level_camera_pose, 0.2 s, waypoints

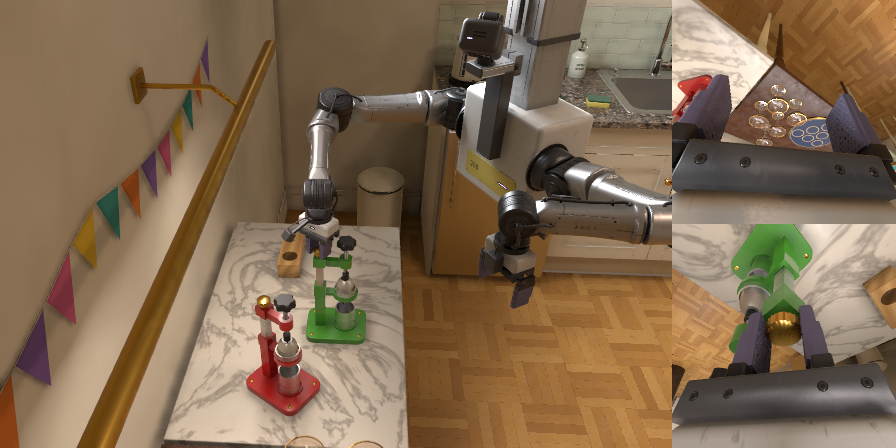R -45 994 1299, 0 100 0, -79 0 61, 31. L 342 830 965, 0 100 0, 44 0 -90, 94. Base. Camera 2057, 0 57 82, 100 0 0
R489748575500600500421500561031 L585708491500600500544500410094 B500500500

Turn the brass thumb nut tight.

R488748575500600500460500592000
